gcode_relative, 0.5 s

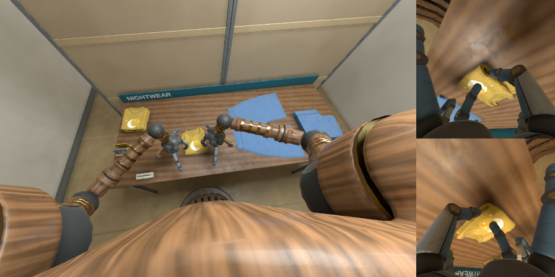R 482 -86 94, 0 26 -97, 0 97 26, 34, tips 0 -27 178, 144 0 159, 0 26 178, -144 0 159. L 482 116 93, 0 -26 -96, 0 96 -26, 36, tips 0 28 179, 146 0 157, 0 -28 179, -145 0 158. Base. Camera 98 -10 969, 44 -7 -89, -16 -99 0

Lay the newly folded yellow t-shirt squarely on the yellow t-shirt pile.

T1 G91 G1 X-4.9 Y-0.1 Z-3.6 A0.0 B0.0 C0.0 S36.9
T2 G91 G1 X-4.9 Y-4.8 Z-3.3 A0.6 B-0.1 C0.0 S36.7
